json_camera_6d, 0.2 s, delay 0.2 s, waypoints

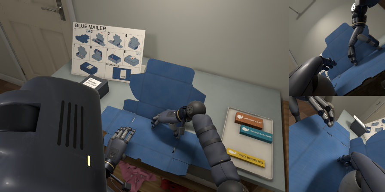R 92 161 970, -3 70 72, -87 -37 32, 96, tips 15 -13 123, 21 105 124, 3 109 125, -13 106 122, -28 101 104. L -67 204 904, 29 -2 96, -27 96 10, 96, tips 15 15 122, 21 -106 124, 4 -106 125, -13 -107 122, -28 -105 102. Base. Camera 1601, 1 -72 -69
{"right": {"position": [0.092, 0.161, 0.970], "rotation": [-0.485, 0.615, -0.621, -0.874, -0.367, 0.319], "gripper": 0.096, "thumb": [0.015, -0.013, 0.123], "index": [0.021, 0.105, 0.124], "middle": [0.003, 0.109, 0.125], "ring": [-0.013, 0.106, 0.122], "little": [-0.028, 0.101, 0.104]}, "left": {"position": [-0.067, 0.204, 0.904], "rotation": [0.918, 0.286, -0.276, -0.268, 0.958, 0.102], "gripper": 0.096, "thumb": [0.015, 0.015, 0.122], "index": [0.021, -0.106, 0.124], "middle": [0.004, -0.106, 0.125], "ring": [-0.013, -0.107, 0.122], "little": [-0.028, -0.105, 0.102]}, "base": [0.000, 0.000, 0.000]}

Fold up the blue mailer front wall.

{"right": {"position": [0.093, 0.171, 0.977], "rotation": [-0.489, 0.602, -0.631, -0.872, -0.361, 0.332], "gripper": 0.090, "thumb": [0.016, -0.009, 0.124], "index": [0.021, 0.105, 0.124], "middle": [0.003, 0.107, 0.125], "ring": [-0.013, 0.107, 0.122], "little": [-0.028, 0.104, 0.102]}, "left": {"position": [-0.056, 0.147, 0.877], "rotation": [0.918, 0.285, -0.275, -0.267, 0.958, 0.101], "gripper": 0.092, "thumb": [0.015, 0.011, 0.123], "index": [0.021, -0.107, 0.124], "middle": [0.004, -0.106, 0.125], "ring": [-0.013, -0.106, 0.122], "little": [-0.029, -0.105, 0.102]}, "base": [0.000, 0.000, 0.001]}
